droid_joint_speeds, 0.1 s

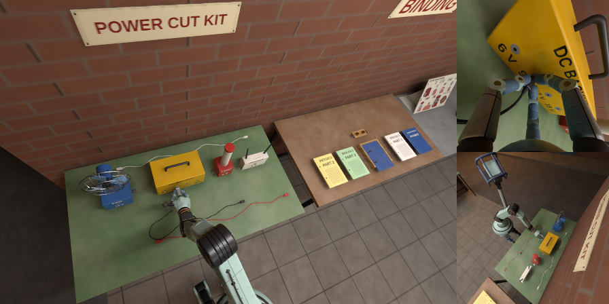R joints -9 36 118 20 -47 54, 607 48 59, 88 -10 -47, 12 -90 41, 10, tips 0 -13 146, 11 7 145, -12 7 145. Torso joints 240. Base. Camera 232 159 1256, 35 -35 -87, -45 -88 17

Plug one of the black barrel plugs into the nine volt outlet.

[0.03, 0.01, -0.04, -0.02, 0.03, 0.00, 1.00, 0.000, 0.000, 0.000, 0.000, 0.000, 0.000, 0.000, 0.000, 0.000, 0.000, 0.000, 0.000, 0.00]
